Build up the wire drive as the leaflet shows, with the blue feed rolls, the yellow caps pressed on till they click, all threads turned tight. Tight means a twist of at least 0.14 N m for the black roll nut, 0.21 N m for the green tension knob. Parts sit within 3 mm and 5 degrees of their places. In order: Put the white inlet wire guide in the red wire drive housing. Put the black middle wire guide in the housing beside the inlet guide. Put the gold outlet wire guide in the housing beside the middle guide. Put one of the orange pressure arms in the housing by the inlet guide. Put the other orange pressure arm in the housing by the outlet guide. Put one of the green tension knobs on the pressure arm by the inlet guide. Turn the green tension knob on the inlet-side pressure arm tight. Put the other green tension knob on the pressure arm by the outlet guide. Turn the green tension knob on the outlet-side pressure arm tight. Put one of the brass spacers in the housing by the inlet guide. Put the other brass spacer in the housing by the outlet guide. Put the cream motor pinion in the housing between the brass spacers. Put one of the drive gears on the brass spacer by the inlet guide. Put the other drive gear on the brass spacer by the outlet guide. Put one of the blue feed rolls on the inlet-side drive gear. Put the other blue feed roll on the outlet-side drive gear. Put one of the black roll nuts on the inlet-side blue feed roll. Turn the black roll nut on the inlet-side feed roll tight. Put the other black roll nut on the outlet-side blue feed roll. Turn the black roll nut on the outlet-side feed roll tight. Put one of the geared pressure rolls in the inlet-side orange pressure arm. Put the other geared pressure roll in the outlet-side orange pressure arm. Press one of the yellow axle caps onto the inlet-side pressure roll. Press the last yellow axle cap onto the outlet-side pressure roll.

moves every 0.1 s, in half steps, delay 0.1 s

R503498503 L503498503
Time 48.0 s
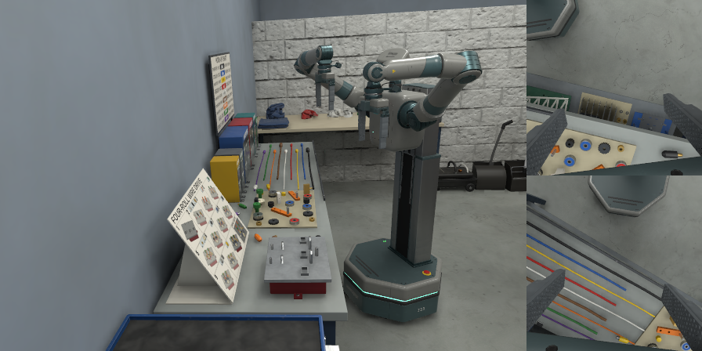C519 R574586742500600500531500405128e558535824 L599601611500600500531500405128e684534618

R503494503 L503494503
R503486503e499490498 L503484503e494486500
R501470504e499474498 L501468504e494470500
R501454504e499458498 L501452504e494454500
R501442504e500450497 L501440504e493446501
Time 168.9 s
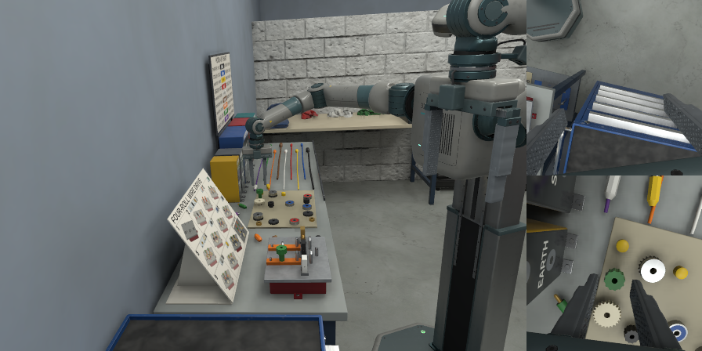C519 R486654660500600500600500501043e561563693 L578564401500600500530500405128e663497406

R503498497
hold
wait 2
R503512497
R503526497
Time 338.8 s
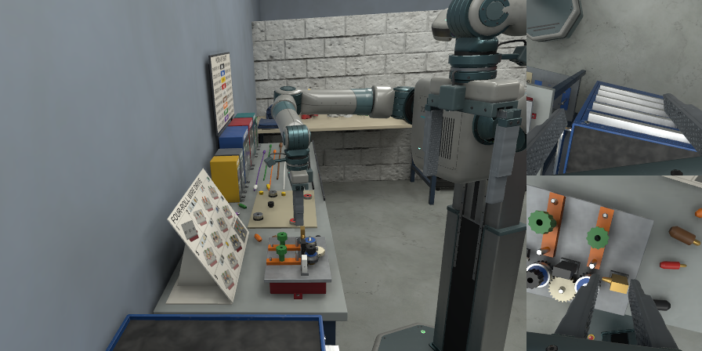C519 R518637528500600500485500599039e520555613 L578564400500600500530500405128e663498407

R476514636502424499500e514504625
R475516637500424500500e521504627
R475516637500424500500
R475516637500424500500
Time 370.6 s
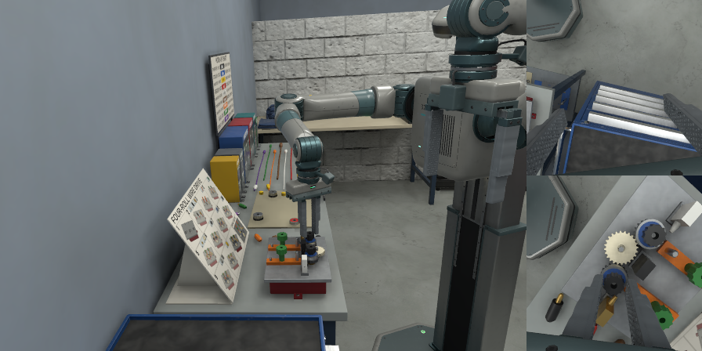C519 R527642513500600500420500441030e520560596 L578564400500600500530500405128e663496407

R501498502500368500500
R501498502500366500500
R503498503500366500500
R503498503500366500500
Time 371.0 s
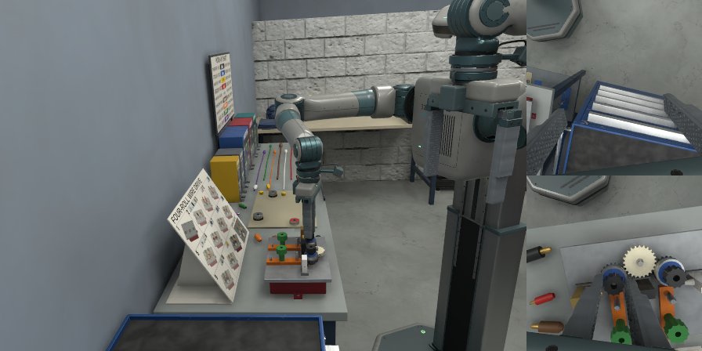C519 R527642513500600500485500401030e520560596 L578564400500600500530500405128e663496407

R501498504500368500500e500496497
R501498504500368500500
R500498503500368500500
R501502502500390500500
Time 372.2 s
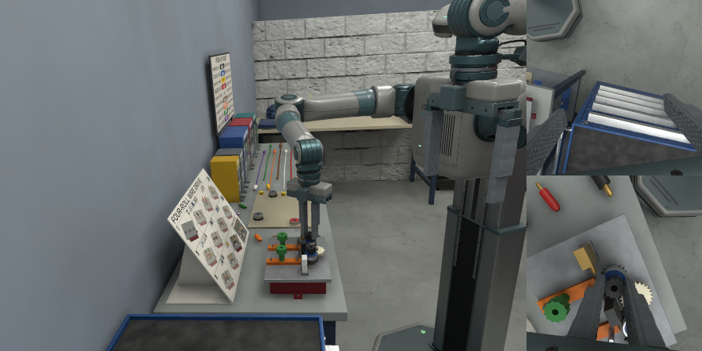C519 R527644513500600500581500441024e520561596 L578564400500600500530500405128e663496407

hold
R500498503499526498500
R500498503500570500500
R500498503500610500500
R500498503498632501500e500502500
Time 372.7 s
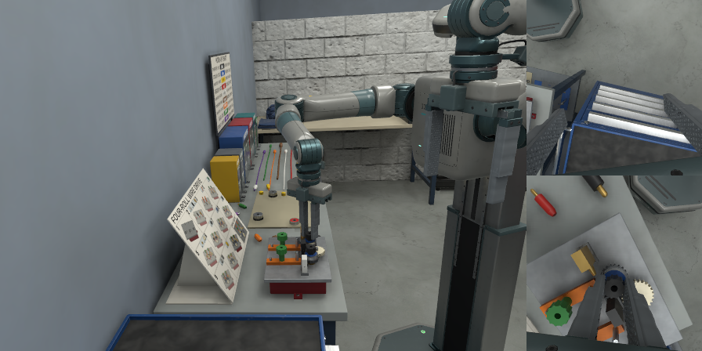C519 R527644513500600501565501424024e520561596 L578564400500600500530500405128e663496407

R500498503498638501500
R500498503498640501500
R500498503498640501500
R500498503498640501500e500502500
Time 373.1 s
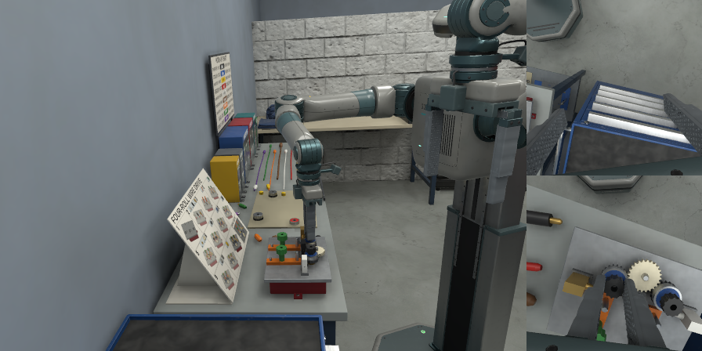C519 R527644513500600501490501400024e520562596 L578564400500600500530500405128e663496407

R500498503498640501500
R500498503498642501500
R500498503498642501500
R500498503500642500500
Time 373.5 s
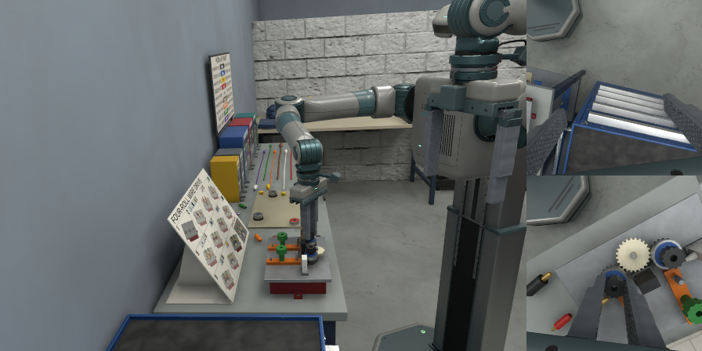C519 R527644513500600500420500440024e520562597 L578564400500600500530500405128e663496407

R500498503500640500500
R500498503501640502500e500502494
R500498503501640502500
R500498503501642502500
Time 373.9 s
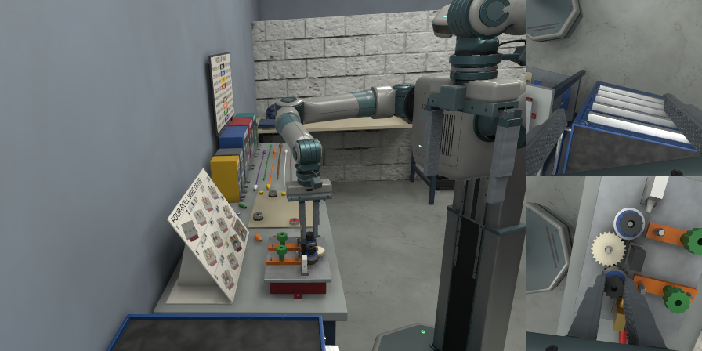C519 R527644513501600500402501518024e520563597 L578564400500600500530500405128e663496407

R500498503501642502500
R500498503501640502500
R500498503501640502500e500502494
R500498503501640502500
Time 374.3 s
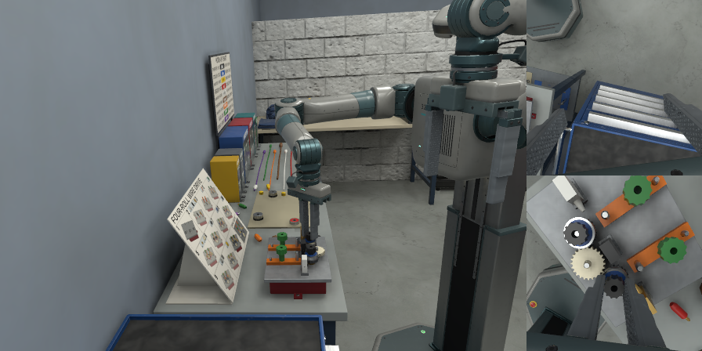C519 R527644513500600500447501585024e520564597 L578564400500600500530500405128e663496407

R500498503501630502500
R500498503501608502500
R500498503501580502500
R500498503500558500500
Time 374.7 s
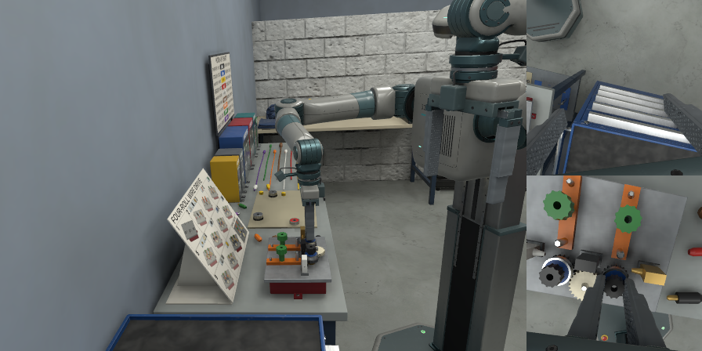C519 R527644513500600500516500599024e520565597 L578564400500600500530500405128e663496407

R500498503500538500500
R500498503500522500500
hold
hold
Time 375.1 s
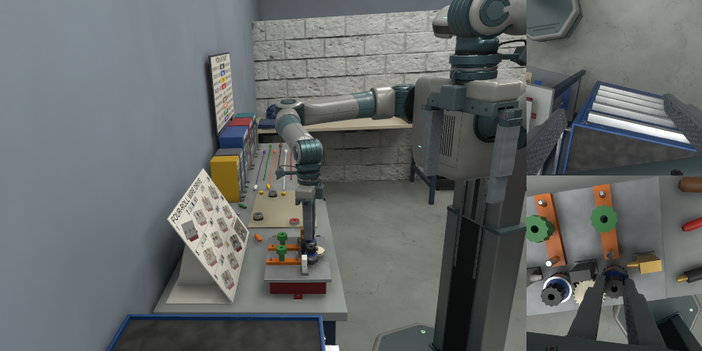C519 R527644513500600500536500593024e520565597 L578564400500600500530500405128e663496407

hold
R501498502500504500511
hold
hold
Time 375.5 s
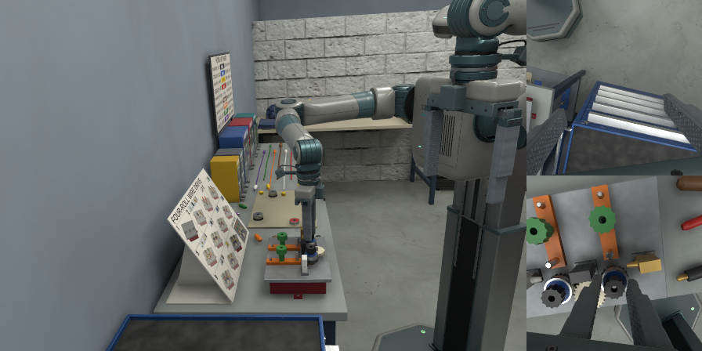C519 R527644513500600500538500593035e520565597 L578564400500600500530500405128e663496407

hold
hold
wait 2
R501476504
R501454510
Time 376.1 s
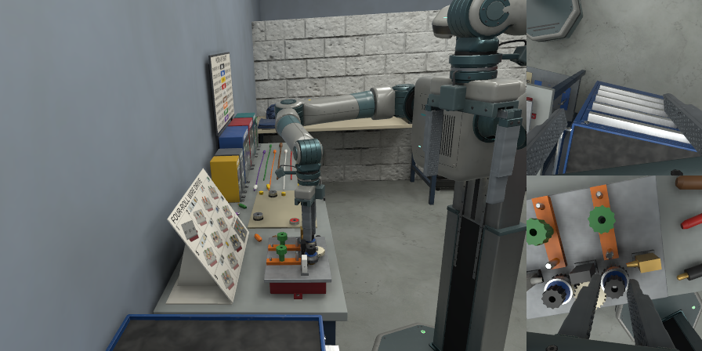C519 R527644513500600500538500592035e520565597 L578564400500600500530500405128e663497407

R495436541500498500500
R490440577
R481462619e498472615
R476490644
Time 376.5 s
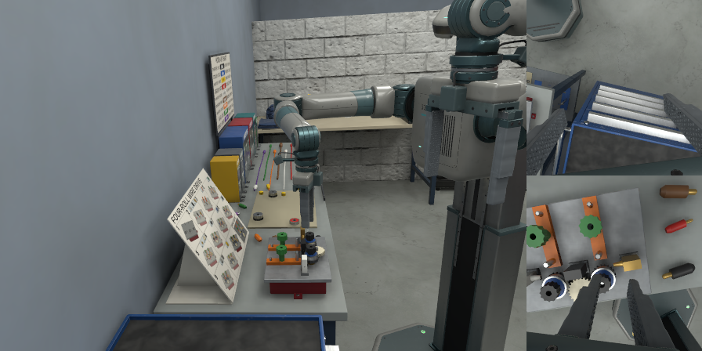C519 R525634523500600500537500593035e520559608 L578564400500600500530500405128e663496407

R475508658
R474516661500498500516
R474518661
R474518661e541506647
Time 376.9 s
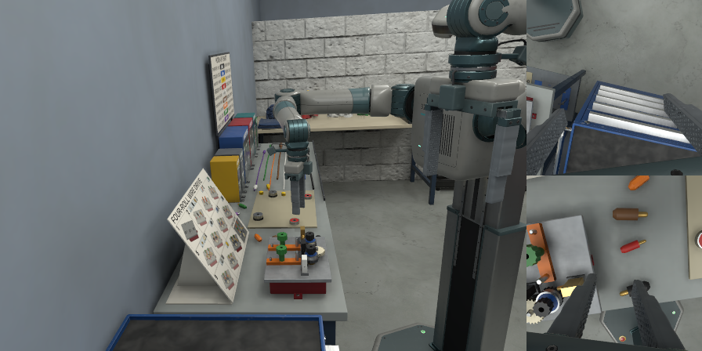C519 R520636550500600499537501593051e523559635 L578564400500600500530500405128e663496407

R474516661502498499500e551502643
R474516661e559502637
R474516661e567506634
R474518661503498500500e572510625
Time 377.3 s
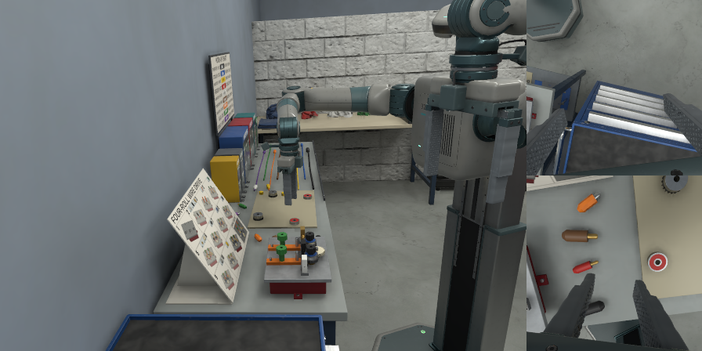C519 R515639577500600499536501593051e533560660 L578564400500600500530500405128e663496407

R474518661e578506620
R474518661501498502500e582506609
R474516661500498500500e585500603
R474516661
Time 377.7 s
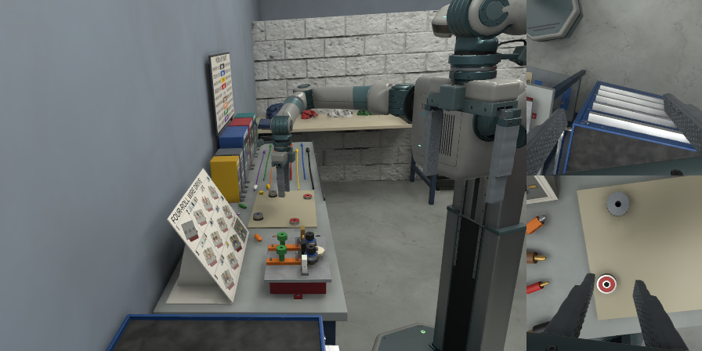C519 R511643604500600500535500594051e547561680 L578564401500600500530500405128e663496407

R474516661
R475516658501498502500
R473518660
R475520658501498502500
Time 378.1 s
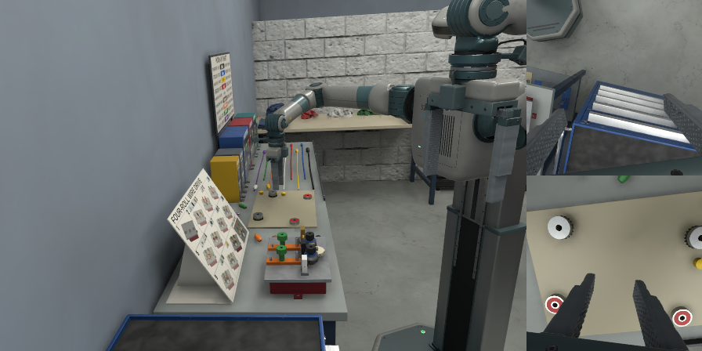C519 R506646631500600499534501594051e562562694 L578564401500600500530500405128e663497407

R477524651
R479530639e543500529
R482536615
R486536591
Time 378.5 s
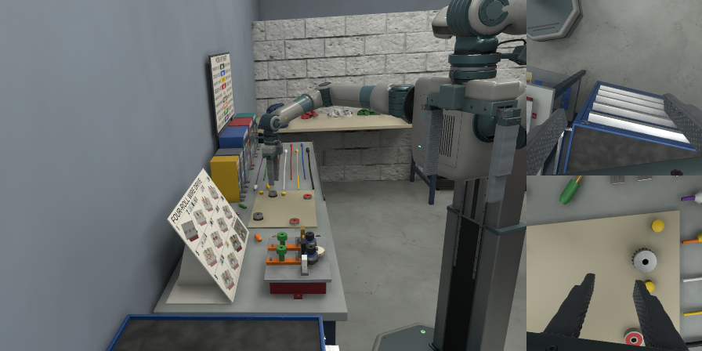C519 R502651655500600499533501594051e572562700 L578563401500600500530500405128e663496407

R489530564
R494522542
R498512523
R502504512
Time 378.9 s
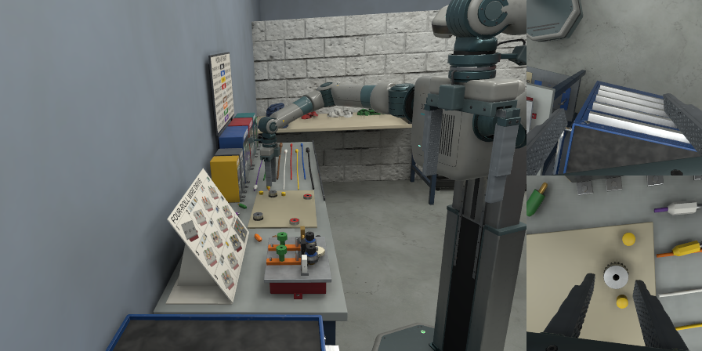C519 R500656664500600499533500594051e573563701 L578564401500600500530500405128e663496407

hold
hold
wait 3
R502498496
hold
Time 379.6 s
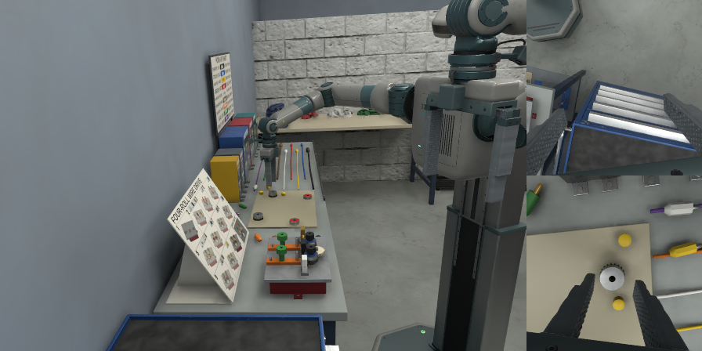C519 R500656665500600500533500594051e574563701 L578564401500600500530500405128e663496407

R502498496
hold
hold
hold
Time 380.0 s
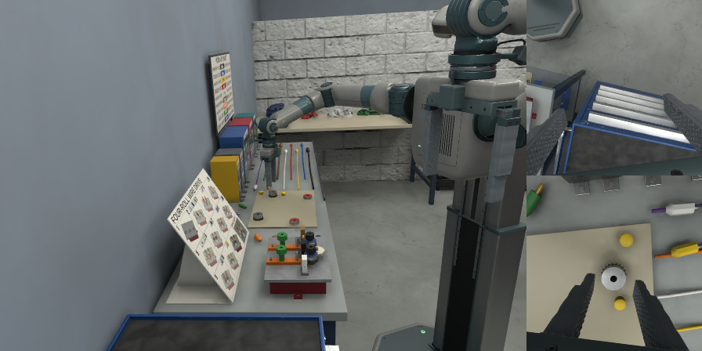C519 R500656664500600500533500594051e573563701 L578564401500600500530500405128e663496407

R503516497
R505534496
R506550498
R504554499
R502546499
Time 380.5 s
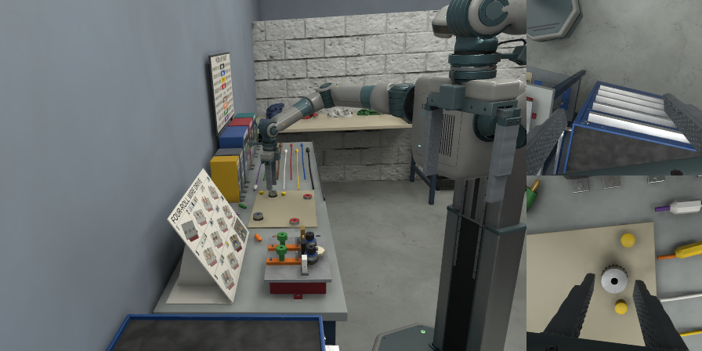C519 R501662664500600500533500594051e572565700 L578564401500600500530500405128e663496407

R502534499
R503518500
hold
hold
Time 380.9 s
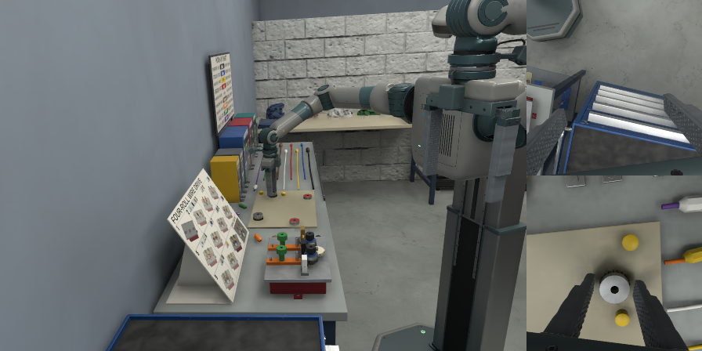C519 R501668664500600500533500594051e571566699 L578564401500600500530500405128e663496407

hold
hold
R502498499500500500460
R502498499500500500460
R502498499500500500460
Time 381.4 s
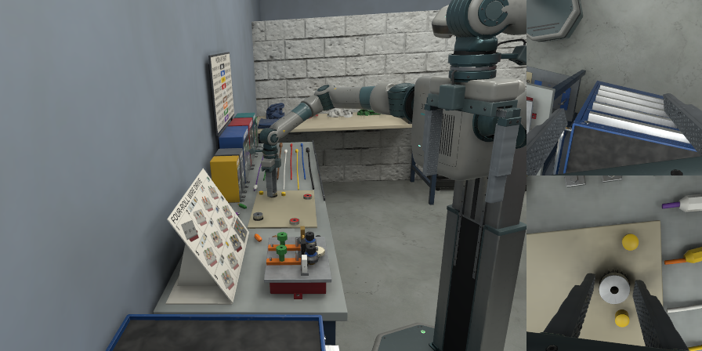C519 R501668664500600500533500594037e571566699 L578564401500600500530500405128e663496407

R502498499500498500490
R502498499500498500490
R502498499500500500490
hold
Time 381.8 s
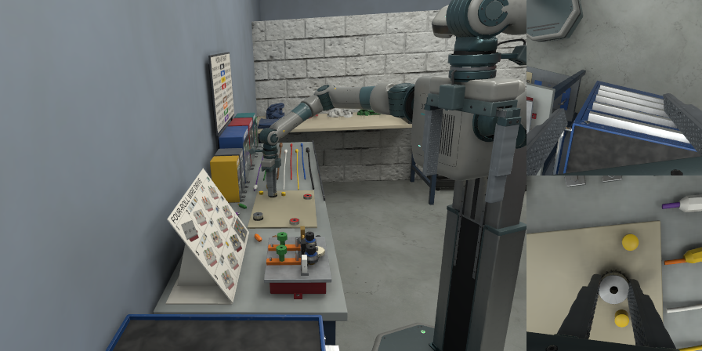C519 R501668664500600500533500594036e570566699 L578564401500600500530500405128e663496407

hold
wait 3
R502476499
R502452499
R502414499
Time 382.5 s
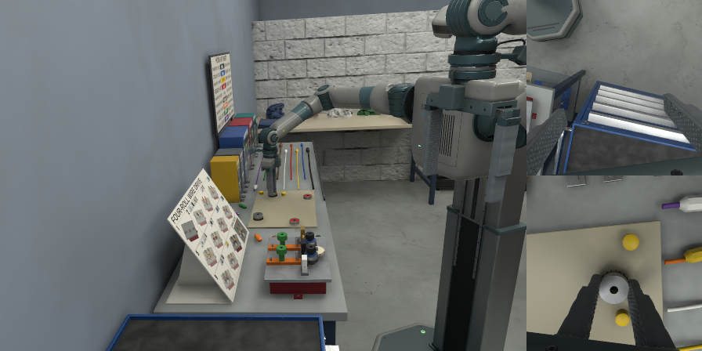C519 R501665664500600500533500594036e571565699 L578564401500600500530500405128e663496407

R503388492
R507382459500498500500
R510396423
R512428382500494500500e455484475
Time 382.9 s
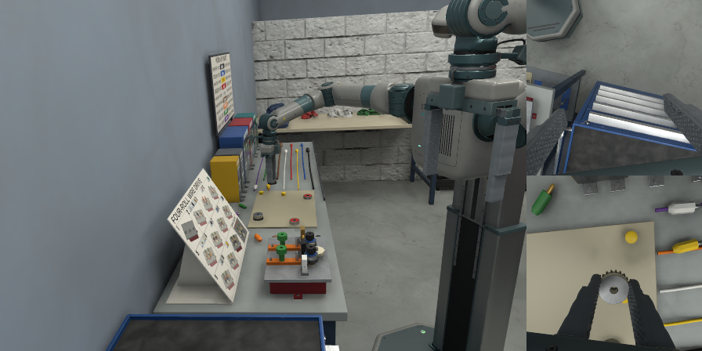C519 R501647658499600500532500595036e573562701 L578563401500600500530500405128e663496407

R511458359500492500500e437488459
R514476346499490498500e422488448
R515482345499490498500
R517484344499490498500
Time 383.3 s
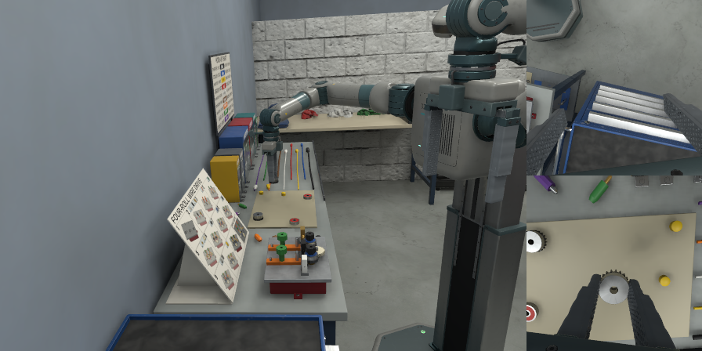C519 R503642634500600500528500596036e562560693 L577564401500600500530500405128e663496407

R518484345500490500500
R517484344500490500500
R517484344500490500500
R517484344499490498500e412494399
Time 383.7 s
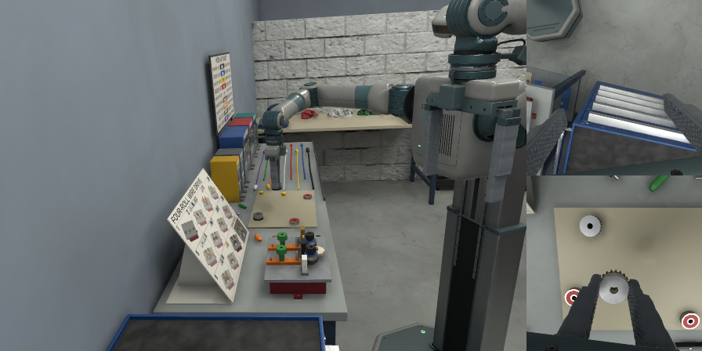C519 R505639607500600501522499598036e547560680 L578564401500600500530500405128e663496407

R517484344497490500500e417492390
R515484345498490501500e420490382
R515484345498490501500e425494375
R515484345500490500500e430496365
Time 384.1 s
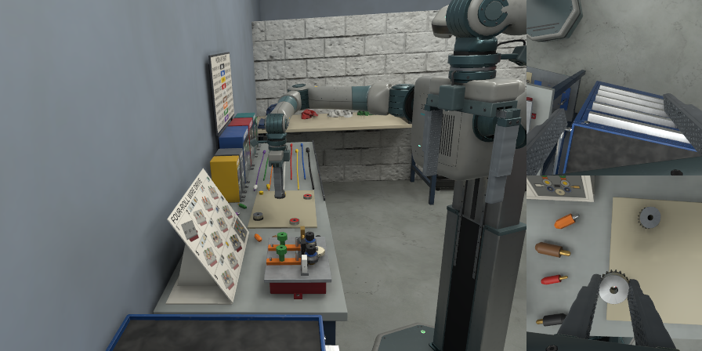C519 R507637580500600501516499599036e533559661 L578564400500600500530500405128e663496407

R515484345498490501500e439496363
R515484345498490501500e446496357
R516484347498490501500e455496355
R516482347497490500500e463496352
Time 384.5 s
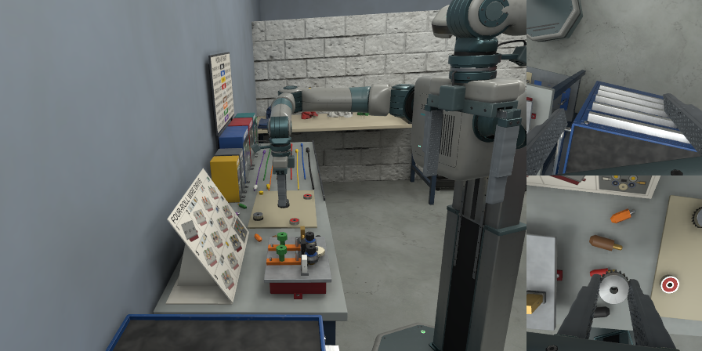C519 R510635554500600501510499599036e524558637 L578564400500600500530500405128e663497407

R516484347497490500500e472498350
R515484348498490501500e482498352
R515484348498490501500e491498350
R515484348498490501500
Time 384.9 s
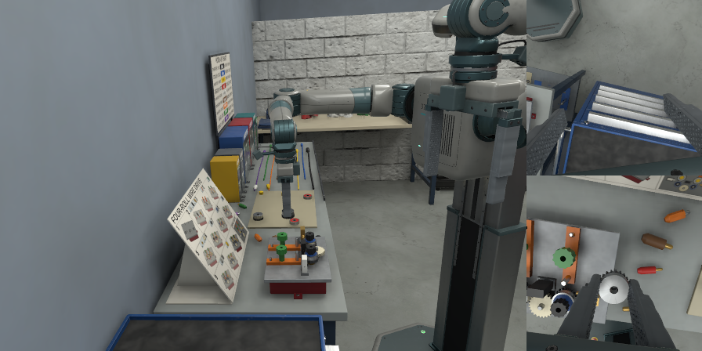C519 R512633527500600501504499600036e520557611 L578564400500600500530500405128e663497407

R515484348498492501500
R514490356498492501500
R513498371498494501500
R510518404
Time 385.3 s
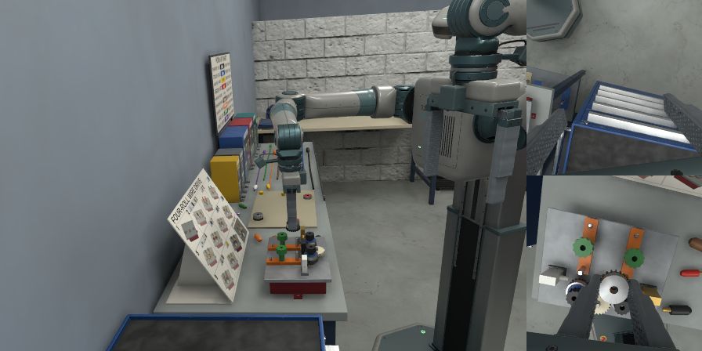C519 R514631502501600501500499600036e522557586 L578564400500600500530500405128e663497407

R506538437498498501500
R502546472
R501538492
R501522502
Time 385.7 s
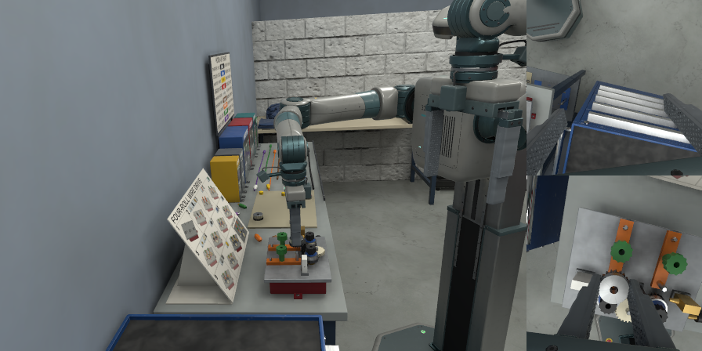C519 R515638493500600501499499600036e524561578 L578564400500600500530500405128e663497407

hold
hold
hold
hold
